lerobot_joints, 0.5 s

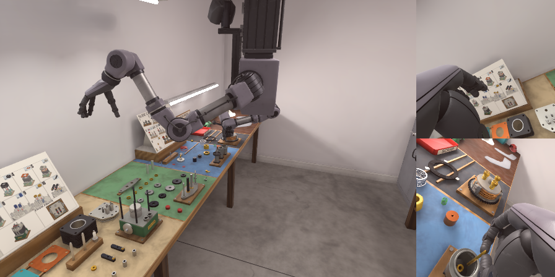R joints -42 30 123 -8 -94 124, 171 -475 948, 5 2 -100, -25 -97 -4, 0, tips 15 37 108, 21 51 110, 5 44 71, -11 40 63, -27 38 57. L joints 56 27 95 28 -114 3, 593 425 1370, 0 0 -100, -100 0 0, 96, tips 15 12 123, 26 -105 124, 5 -106 125, -16 -106 122, -40 -102 103. Torso joints 789. Base. Camera 76 1305 1618, 12 -93 -35, -99 -13 0
{"right_j1.pos": -41.9, "right_j2.pos": 30.1, "right_j3.pos": 122.5, "right_j4.pos": -8.3, "right_j5.pos": -94.4, "right_j6.pos": 124.0, "right_grip.pos": 0, "right_thumb_x.pos": 14.9, "right_thumb_y.pos": 37.2, "right_thumb_z.pos": 108.3, "right_index_x.pos": 21.2, "right_index_y.pos": 50.8, "right_index_z.pos": 109.8, "right_middle_x.pos": 5.0, "right_middle_y.pos": 43.7, "right_middle_z.pos": 71.2, "right_ring_x.pos": -11.4, "right_ring_y.pos": 40.1, "right_ring_z.pos": 63.0, "right_little_x.pos": -27.1, "right_little_y.pos": 37.6, "right_little_z.pos": 56.7, "left_j1.pos": 56.3, "left_j2.pos": 26.5, "left_j3.pos": 95.4, "left_j4.pos": 27.5, "left_j5.pos": -114.2, "left_j6.pos": 2.7, "left_grip.pos": 100, "left_thumb_x.pos": 15.0, "left_thumb_y.pos": 12.0, "left_thumb_z.pos": 123.1, "left_index_x.pos": 25.9, "left_index_y.pos": -105.4, "left_index_z.pos": 124.4, "left_middle_x.pos": 5.0, "left_middle_y.pos": -106.2, "left_middle_z.pos": 125.3, "left_ring_x.pos": -16.1, "left_ring_y.pos": -106.3, "left_ring_z.pos": 121.7, "left_little_x.pos": -39.7, "left_little_y.pos": -102.0, "left_little_z.pos": 103.2, "t1.pos": 788.6, "forward.pos": 0.0, "left.pos": 0.0, "turn_left.pos": 0.0}

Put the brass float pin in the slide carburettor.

{"right_j1.pos": -39.0, "right_j2.pos": 24.5, "right_j3.pos": 117.0, "right_j4.pos": -14.9, "right_j5.pos": -92.1, "right_j6.pos": 120.4, "right_grip.pos": 0, "right_thumb_x.pos": 15.4, "right_thumb_y.pos": 39.0, "right_thumb_z.pos": 107.6, "right_index_x.pos": 21.1, "right_index_y.pos": 50.1, "right_index_z.pos": 109.6, "right_middle_x.pos": 5.0, "right_middle_y.pos": 43.6, "right_middle_z.pos": 71.7, "right_ring_x.pos": -11.3, "right_ring_y.pos": 40.1, "right_ring_z.pos": 63.5, "right_little_x.pos": -27.1, "right_little_y.pos": 37.6, "right_little_z.pos": 57.1, "left_j1.pos": 56.3, "left_j2.pos": 26.5, "left_j3.pos": 95.5, "left_j4.pos": 27.5, "left_j5.pos": -114.2, "left_j6.pos": 2.7, "left_grip.pos": 100, "left_thumb_x.pos": 15.0, "left_thumb_y.pos": 11.9, "left_thumb_z.pos": 123.1, "left_index_x.pos": 25.9, "left_index_y.pos": -105.4, "left_index_z.pos": 124.4, "left_middle_x.pos": 5.0, "left_middle_y.pos": -106.2, "left_middle_z.pos": 125.3, "left_ring_x.pos": -16.1, "left_ring_y.pos": -106.3, "left_ring_z.pos": 121.7, "left_little_x.pos": -39.7, "left_little_y.pos": -102.0, "left_little_z.pos": 103.2, "t1.pos": 788.5, "forward.pos": -0.1, "left.pos": -0.2, "turn_left.pos": 0.0}
